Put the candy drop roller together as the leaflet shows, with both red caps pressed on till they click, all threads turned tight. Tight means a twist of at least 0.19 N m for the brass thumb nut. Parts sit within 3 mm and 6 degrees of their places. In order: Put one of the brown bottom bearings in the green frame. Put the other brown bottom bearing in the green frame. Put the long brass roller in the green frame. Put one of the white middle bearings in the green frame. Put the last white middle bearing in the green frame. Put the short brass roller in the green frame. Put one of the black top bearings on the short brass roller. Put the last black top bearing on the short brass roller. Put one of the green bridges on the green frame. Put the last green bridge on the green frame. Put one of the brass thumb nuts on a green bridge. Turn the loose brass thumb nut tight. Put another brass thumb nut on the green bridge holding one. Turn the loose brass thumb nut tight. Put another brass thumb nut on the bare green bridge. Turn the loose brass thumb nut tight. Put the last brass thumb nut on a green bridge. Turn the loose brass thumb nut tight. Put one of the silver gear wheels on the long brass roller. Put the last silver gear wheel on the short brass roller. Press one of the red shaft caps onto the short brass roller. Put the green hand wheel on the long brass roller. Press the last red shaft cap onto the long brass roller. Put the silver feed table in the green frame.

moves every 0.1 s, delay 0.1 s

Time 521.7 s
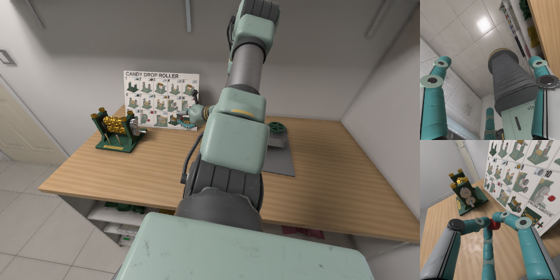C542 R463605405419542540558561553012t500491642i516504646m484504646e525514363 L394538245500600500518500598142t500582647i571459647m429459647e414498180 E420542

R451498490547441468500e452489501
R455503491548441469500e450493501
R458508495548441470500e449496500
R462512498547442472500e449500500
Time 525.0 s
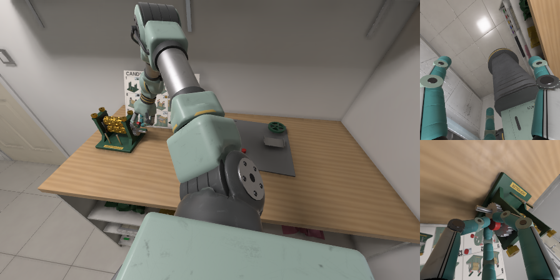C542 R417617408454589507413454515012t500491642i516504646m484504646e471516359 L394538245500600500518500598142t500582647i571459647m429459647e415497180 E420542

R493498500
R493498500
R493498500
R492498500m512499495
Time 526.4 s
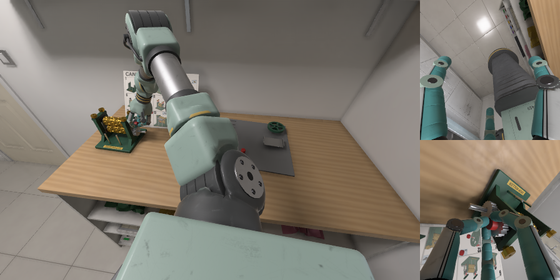C542 R412617409455589506412455515012t500490643i516500644m485500644e466518359 L393538246500600500518500598142t500582647i571459647m429459647e414497181 E420542

R508498497t500504498i491499496m509499496
Rt500499500i501500500m500499500
Rt500496501i502500500m499500500
Rt500495501i503500500m498501500
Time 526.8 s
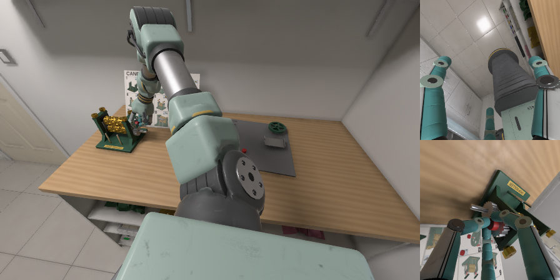C542 R414617408454589506413454515013t500491642i517501645m483501645e469517359 L394538245501600500517500598142t500582647i571459647m429459647e415497180 E420542

Rt500494501i503501500m497502500
Rt500490501i506506500m494506500
Rt500489502i505509501m495508501
Rt500491503i503509502m496509502
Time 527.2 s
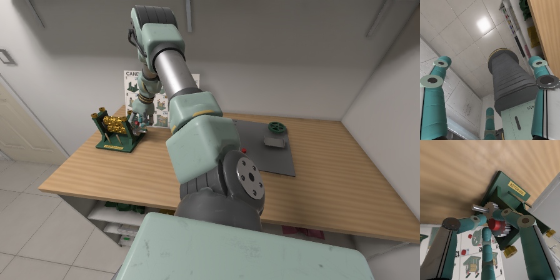C542 R415617408454589506413454515025t500482644i521504645m479504645e470517359 L394537245500600500518500598142t500582647i571459647m429459647e415497180 E420542

Rt500494502i501507501
Ri500504501m499504501
R505496498i500503501m499504501
R511493497
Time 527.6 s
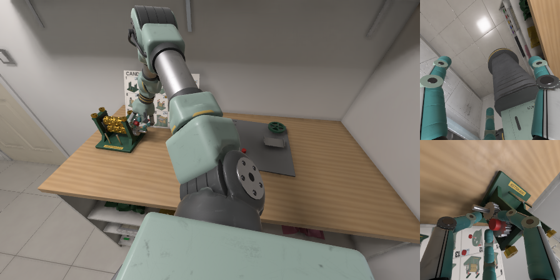C542 R415617408454589506412454515035t500474646i523511646m477511646e470517359 L394538245500600500518500598142t500582647i571459647m429459647e415497180 E420542

R515485497t500499500i501503500m499504500
R515473497i500501500m500501500
R512461497
R509453497
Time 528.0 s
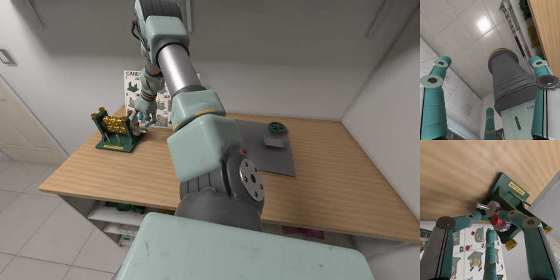C542 R419612407454589506413454515038t500473646i523514647m476514647e473513359 L394538245500600500518500598142t500582647i571459647m429459647e415497180 E420542

R507454497
R506460498
R504471498
R503483499
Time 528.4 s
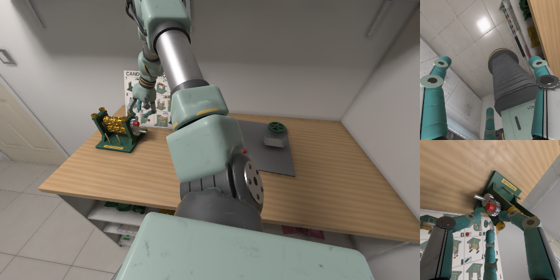C542 R421599407454589506413454515038t500473646i523514647m477514647e475504354 L394538245500600500518500598142t500582647i571459647m429459647e415497180 E420542

hold
hold
hold
hold
R501495498t500495501i504502500m496502500
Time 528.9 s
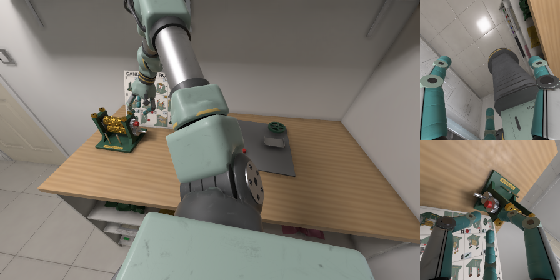C542 R421596407454589506413454515038t500473646i523514647m477514647e475502352 L394538245500600500518500598142t500582647i571459647m429459647e415497180 E420542

R501493498t500487501i511506500m489506500e502500501
Rt500479500i518510500m482510500
Rt500475500i522513500m478513500
Rt500474500i524514500m476514500
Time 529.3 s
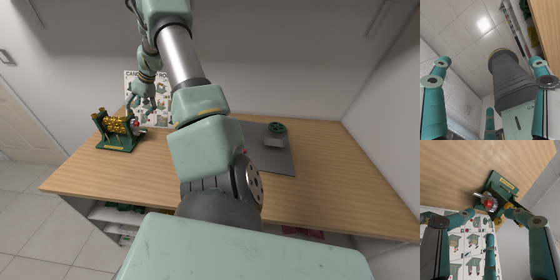C542 R421595407454589506413454515076t500453647i539523647m461523647e476501352 L394538245500600500518500598142t500582647i571459647m429459647e415497180 E420542

Rt500478500i521512500m479512500
Rm487507499
Ri506503499
hold
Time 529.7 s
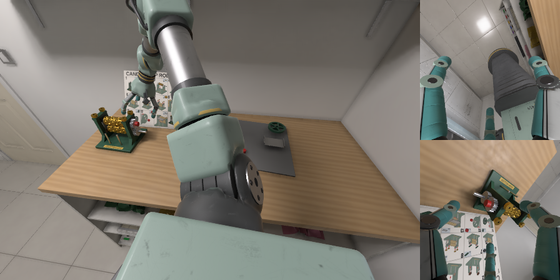C542 R421595407454589506413454515120t500432647i559534647m442534647e476501352 L394538245500600500518500598142t500582647i571459647m429459647e415497180 E420542

hold
hold
hold
R504498500
R509498502501500499500
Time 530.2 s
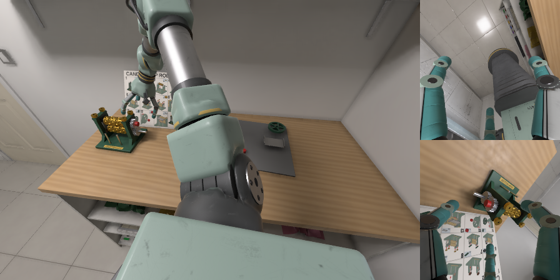C542 R421595407454589506413454515121t500431647i559534647m441534647e476501352 L394538245500600500518500598142t500582647i571459647m429459647e415497180 E420542

R517497506502500497500
R526497509502500496500e508500503
R534497512502501494500e513500505
R543498515502501492500e518501507
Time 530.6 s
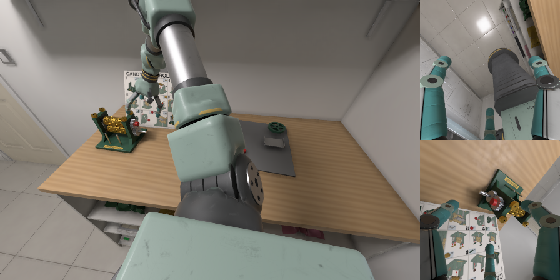C542 R427595409457590508411456514121t500431647i559534647m441534647e478501353 L394538245500600500518500598142t500582647i571459647m429459647e415497180 E420542

R551499517503501490500e519501507
R560500518503501489500e521501507
R568501518503501487500e524501507
R576503518502502485500e527502508
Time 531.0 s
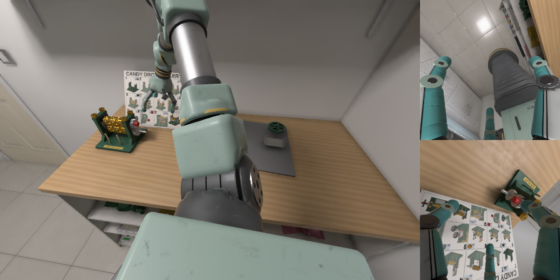C542 R443595415467594511407465514121t500431647i559534647m441534647e485500354 L394538245500600500518500598142t500582647i571459647m429459647e415497180 E420542

R583505518501502483500e529504509
R590507517501502482500e531506509
R596509514500502481500e533508509
R601511511500502479500e534510509
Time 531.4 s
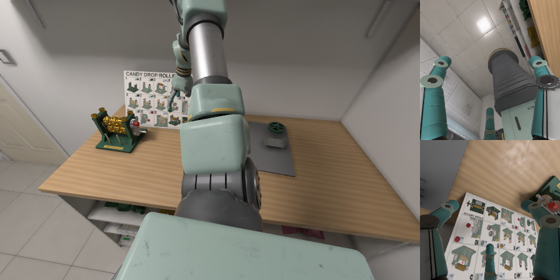C542 R470597422484598513403482515121t500431647i559534647m441534647e495500357 L394538245500600500518500598142t500582647i571459647m429459647e415497180 E420542

R605513507499502477500e535512509
R607515504499502476500e534514509
R609516500498502475500e534516509
R608517497498501474500e533519509
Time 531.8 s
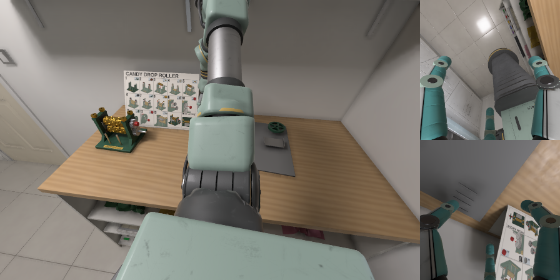C542 R503602425508599512402506517121t500431647i559534647m441534647e507503359 L394538245500600500518500598142t500582647i571459647m429459647e415497180 E420542

R606517494497500473500e532521509
R603517492496499473500e531524509
R598516490496498473500e529526509
R592515490496497473500e526527509
